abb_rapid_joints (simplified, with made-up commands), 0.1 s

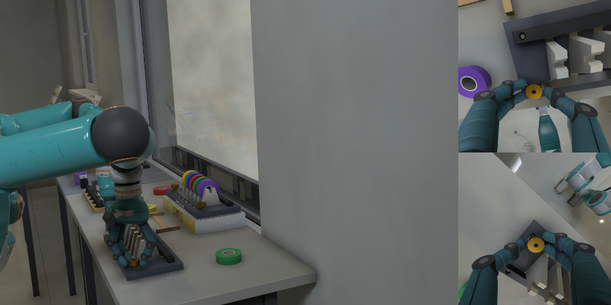R joints 124 72 -95 131 93 -73 -49, 397 -155 40, 0 -1 -100, -69 72 0, 26, tips 0 -23 146, 12 21 147, -12 21 146. L joints 117 60 -83 127 -89 80 -11, 394 96 41, 0 1 -100, -23 -97 -1, 26, tips 0 22 145, 12 -21 146, -12 -21 146. Torso joints 341. Base. Camera 182 -1313 487, 36 91 -18, 92 -38 -6
T_ROB_R: MoveAbsJ [123.7,71.5,-94.9,131.0,92.8,-73.0,-49.0], v10, fine, tool0;
T_ROB_R: g_MoveTo 26.4;
T_ROB_R: Set_thumb [0.0,-22.5,145.6];
T_ROB_R: Set_index [11.5,20.8,146.5];
T_ROB_R: Set_middle [-11.5,21.2,146.2];
T_ROB_L: MoveAbsJ [116.9,60.3,-83.4,127.5,-89.0,80.4,-10.6], v10, fine, tool0;
T_ROB_L: g_MoveTo 26.2;
T_ROB_L: Set_thumb [0.0,22.2,145.1];
T_ROB_L: Set_index [11.5,-21.0,146.2];
T_ROB_L: Set_middle [-11.5,-21.1,146.4];
Set_torso [341.1];
Set_base [0.0,0.0,0.0];

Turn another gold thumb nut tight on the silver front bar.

T_ROB_R: MoveAbsJ [123.7,71.4,-95.0,130.9,92.7,-72.9,-48.9], v10, fine, tool0;
T_ROB_R: g_MoveTo 26.6;
T_ROB_R: Set_index [11.5,21.0,146.6];
T_ROB_R: Set_middle [-11.5,21.4,147.1];
T_ROB_L: MoveAbsJ [116.7,60.2,-83.3,127.1,-88.9,80.5,13.5], v20, fine, tool0;
T_ROB_L: g_MoveTo 17.9;
T_ROB_L: Set_thumb [0.0,18.3,145.1];
T_ROB_L: Set_index [11.5,-16.8,146.0];
T_ROB_L: Set_middle [-11.5,-16.2,146.4];
Set_base [0.1,0.2,0.0];
